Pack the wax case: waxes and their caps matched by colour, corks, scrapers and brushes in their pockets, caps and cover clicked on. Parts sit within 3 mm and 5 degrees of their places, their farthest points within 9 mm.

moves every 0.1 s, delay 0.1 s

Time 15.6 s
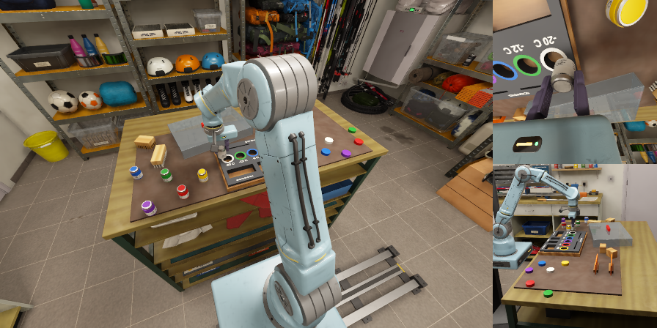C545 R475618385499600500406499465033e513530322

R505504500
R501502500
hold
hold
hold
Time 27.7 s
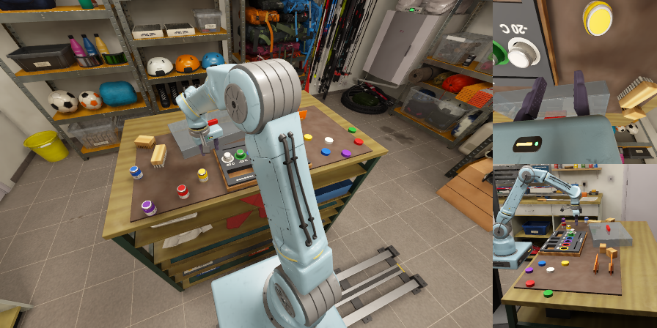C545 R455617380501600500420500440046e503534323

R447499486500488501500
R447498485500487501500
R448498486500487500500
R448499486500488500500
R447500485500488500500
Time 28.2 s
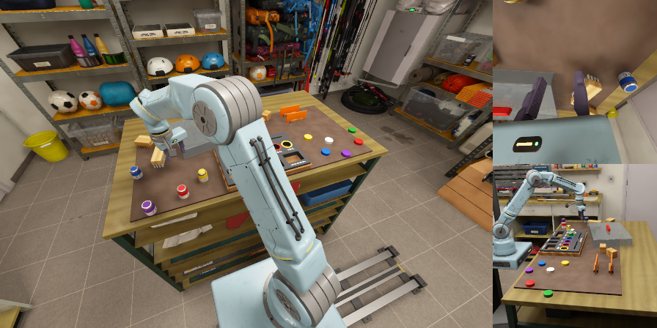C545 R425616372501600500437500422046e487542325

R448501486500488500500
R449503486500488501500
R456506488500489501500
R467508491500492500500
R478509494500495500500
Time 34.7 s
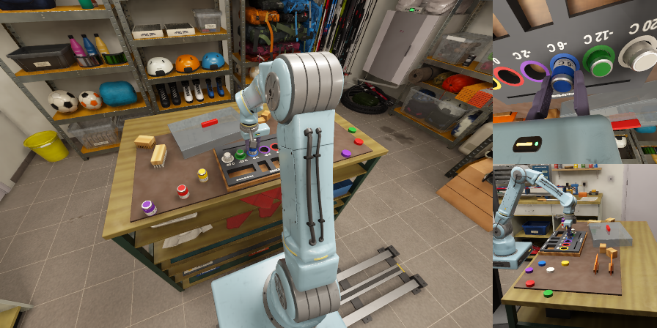C545 R503622395500600500406500465033e522530326

R500505500
R500505500
R500505500
R500505500
R500505500
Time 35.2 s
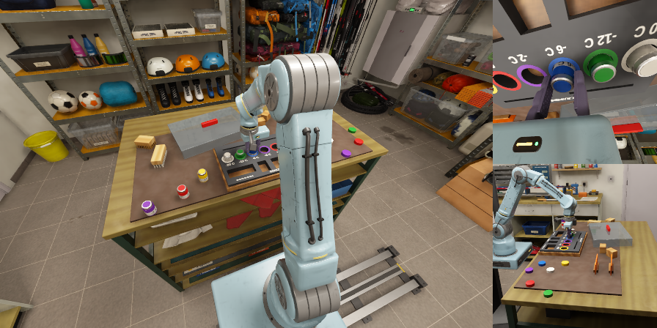C545 R503625395500600500406500465033e522531328

R500505499
R500504499
hold
hold
R500500500
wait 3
R500500500500500500506
hold
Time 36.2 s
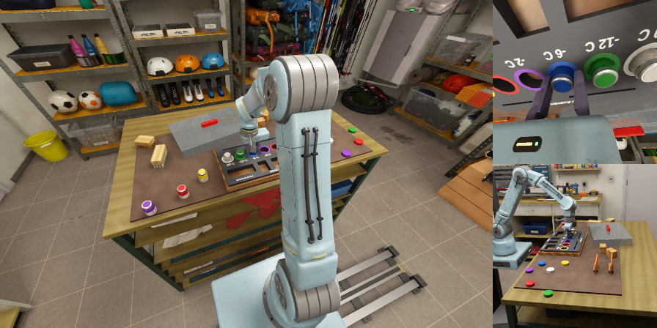C545 R503627395500600500406500465033e522531328

hold
hold
R500497500
R499490500
R494484496
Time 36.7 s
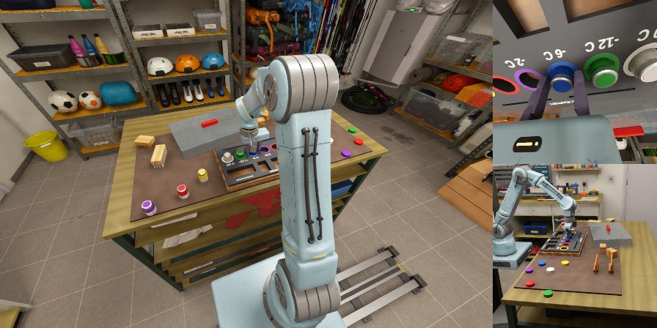C545 R503626395500600500406500465039e522531327

R484482488
R473484479500500500507
R464490471
R461495468
R459497467
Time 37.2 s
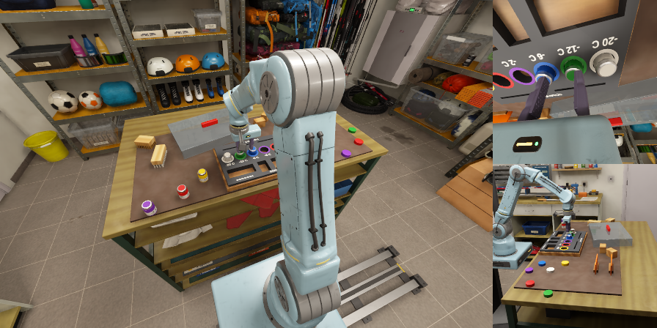C545 R489618385500600500406500465046e518527317

R457498466
R458499467
R458499467
R458498466
R458498466
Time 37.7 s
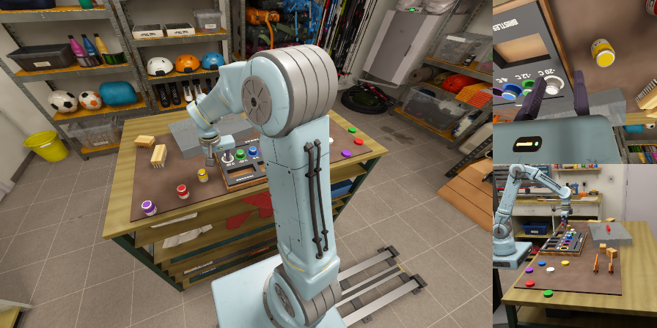C545 R466617366500600500406500465046e511525310

R459499467
R458499467
R458499467
R457499467
R458500467
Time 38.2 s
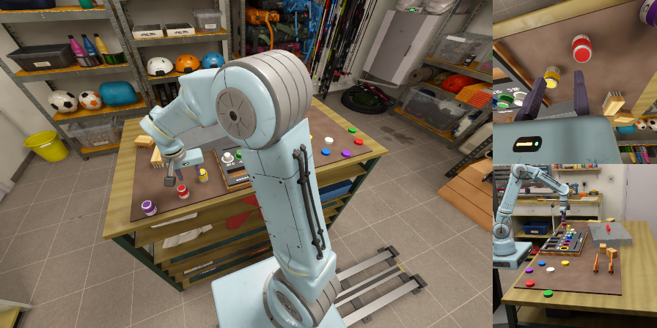C545 R443616347500600500406500465046e502527306

R459501468
R460502468
R463505471
R473508478
R482509485
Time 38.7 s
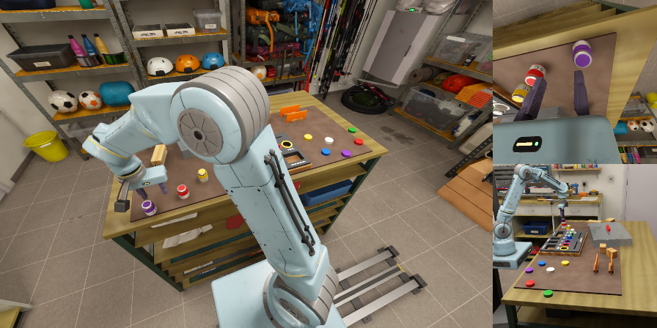C545 R422618330501600500406501465046e490531304

R491507493
hold
R500501500
hold
hold
hold
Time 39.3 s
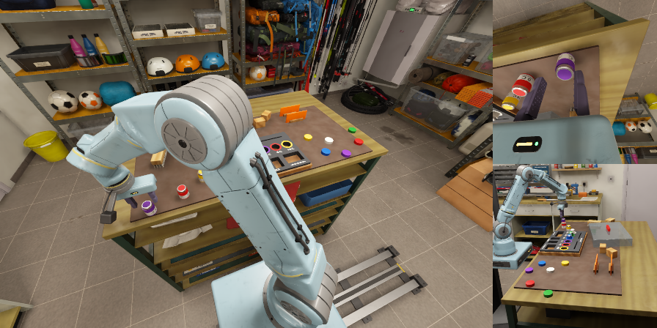C545 R418620327500600500406500465046e488532304

hold
R499507503
R498513506
R499518506
R501517503
R501512501
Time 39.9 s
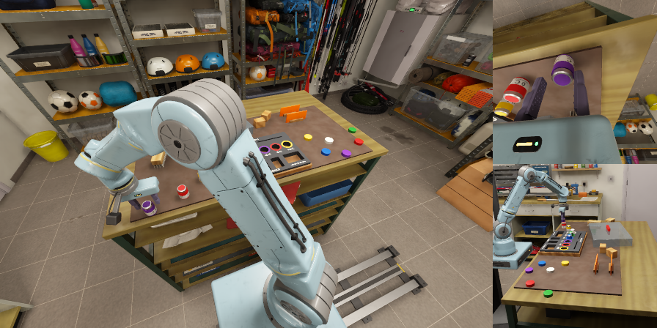C545 R418627329500600500406500465046e486534306

R500507501
R500503500
hold
hold
R500500500500500500485
hold
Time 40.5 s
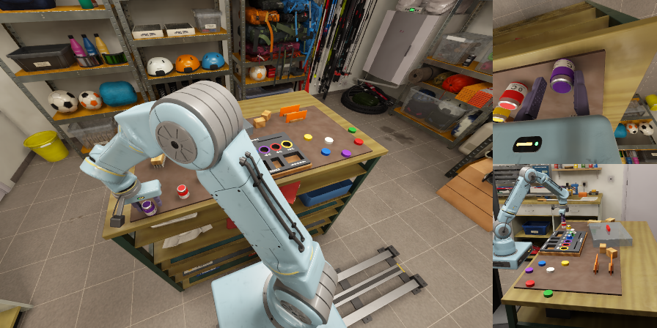C545 R418629329500600500406500465046e485535307

hold
hold
R500498500
R500491500
R503482502501500500497
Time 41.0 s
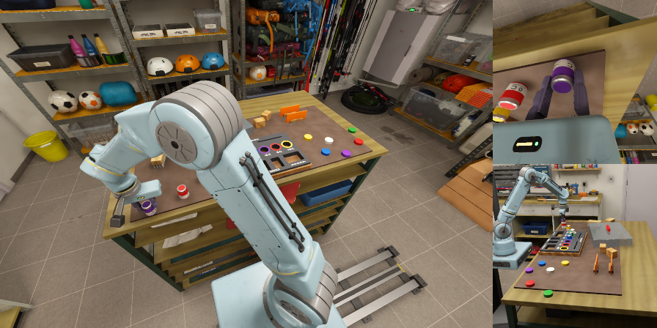C545 R418628329500600500406500465033e486534306

R514473510
R526469519
R536475526
R542483529
R544490531
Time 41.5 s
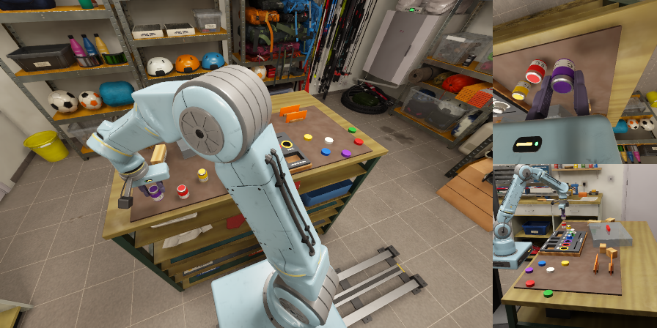C545 R431615338500600501406500465033e499527305

R545494532
R544496531
R544496532
R544497532
R544497532
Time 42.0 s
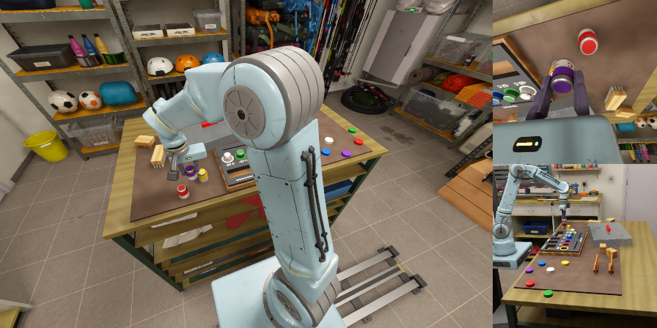C545 R455612356500600500406500465033e511524306

R545497532
R545497532
R544497532
R544496532
R544497532
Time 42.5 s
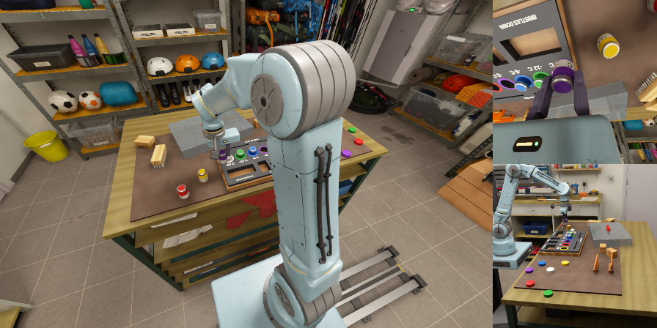C545 R480610374500600500406500465033e518524310

R544498532499500500500
R545499532
R544502531
R542509530
R536515527
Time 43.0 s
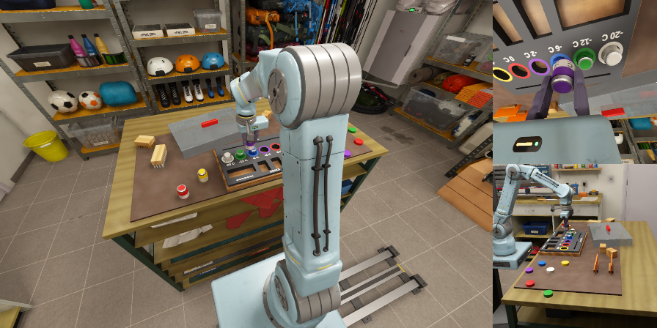C545 R504610392500600499406499465033e524527320

R527518520
R518519512
R508513506501500499500
R502507502
hold
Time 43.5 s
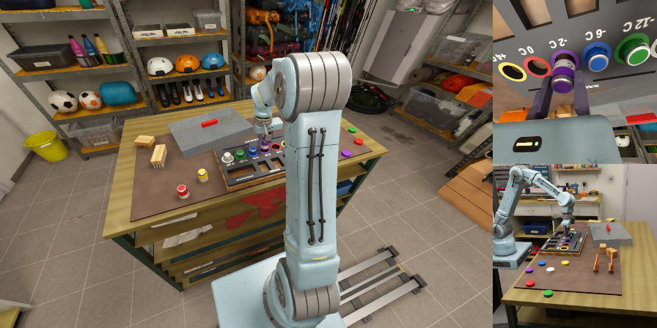C545 R515619400500600500406500465033e526530327

R500501499
hold
R500500500
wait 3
R500501500
R500502500499500500500
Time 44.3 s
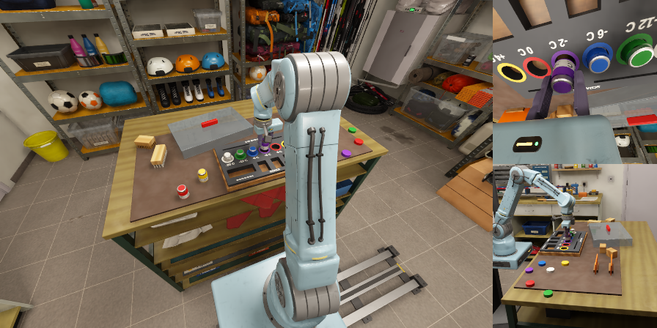C545 R515619400500600500406500465033e526530327

R500503500
R500505501
R500505500
R500505500
R500505500
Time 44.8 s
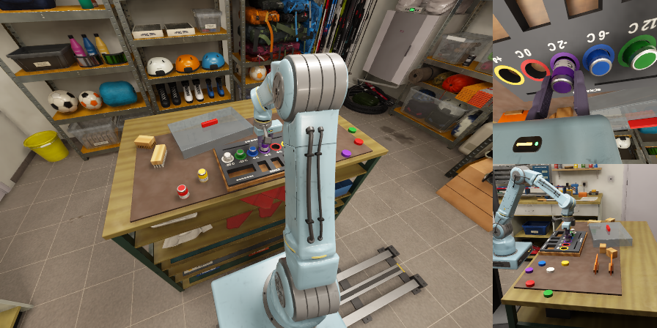C545 R515621400500600499406500465033e526531328

R500506500
R500505500
R500505500
R500505501
R500505500
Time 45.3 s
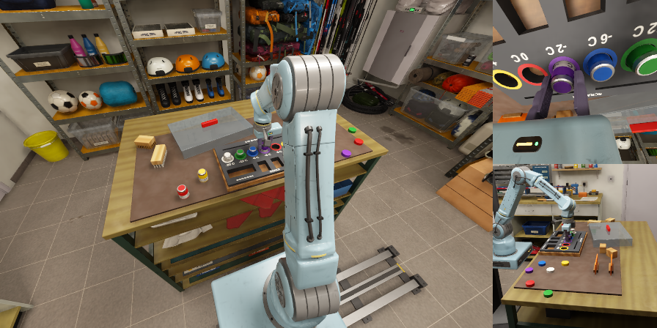C545 R515625400500600499406500465033e525532330

R500506500
R499506500
R499504500
hold
R500501500
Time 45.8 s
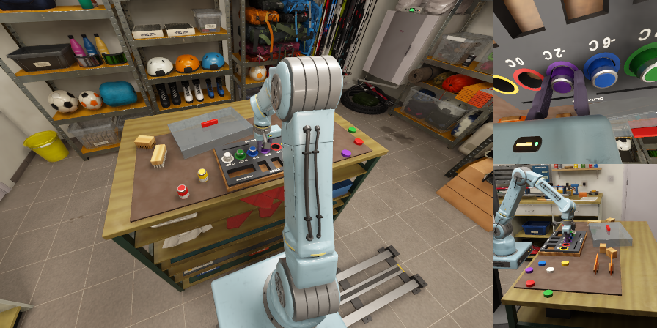C545 R515627400501600499406500465033e525533331

hold
hold
R500501500500500501506
hold
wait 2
R500496500
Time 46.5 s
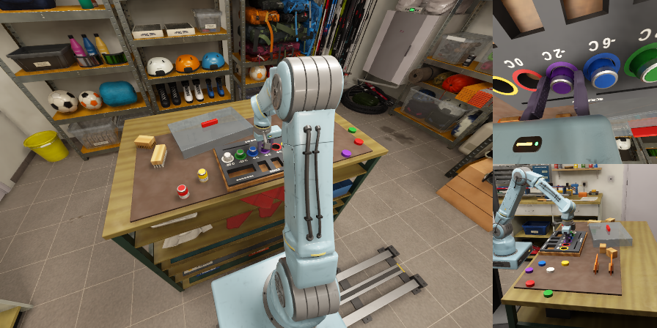C545 R515627400500600499406499465039e525533331

R499488500
R493482495
R483481487
R472484479500500500507
R463490472
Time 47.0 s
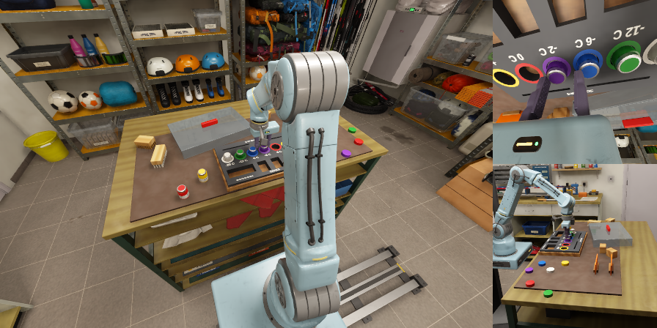C545 R508619394500600499406499465042e524529324

R460495470
R460497469
R458498468
R458498468
R458498468
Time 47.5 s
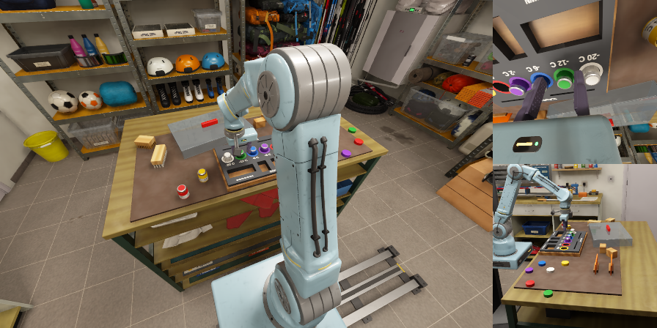C545 R485617377500600500406500465046e518525313

R459498468
R458498468
R459498469
R458498468
R458499469
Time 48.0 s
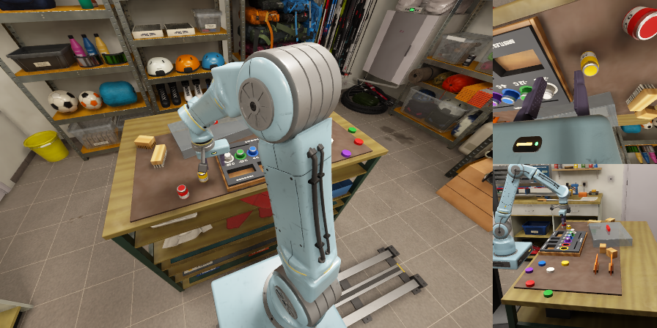C545 R462616359500600500406500465046e511524307

R460501470
R461503470
R466505474
R475508481
R485508489
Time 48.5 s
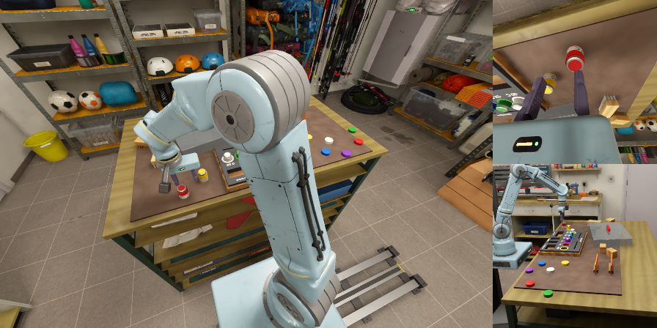C545 R443618344500600499406500465046e503526305

R493506496
R498503499
R500501500
hold
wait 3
R499507503501500500500
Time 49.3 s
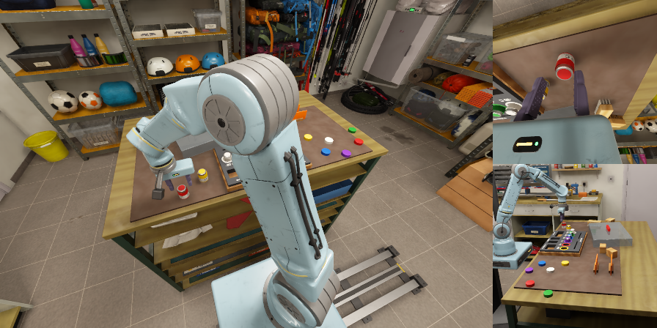C545 R441620343500600499406500465046e502527305

R498514506
R499518506
R501518504
R501513502
R501507501
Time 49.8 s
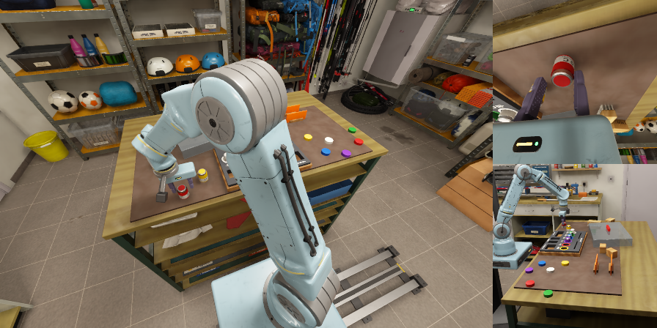C545 R441627345500600500406500465046e498529309

hold
hold
R500500499500500499485
hold
hold
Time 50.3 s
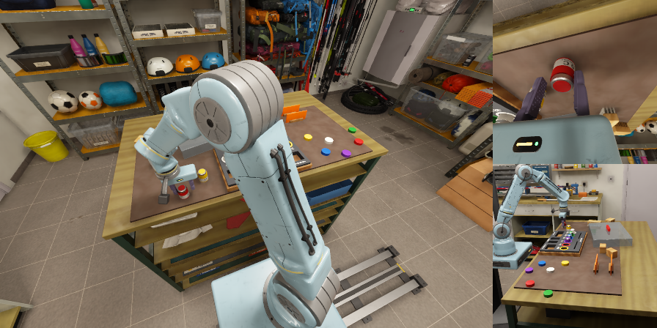C545 R441629345501600500406501465043e498529309

hold
R499499500
R500492501
R503483502500500500497
R514473509
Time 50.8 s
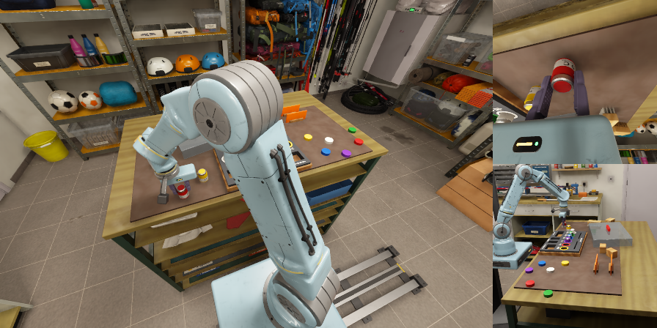C545 R442626345501600500406501465033e499528308

R525469517
R536474524
R541482527
R544489529
R544493530
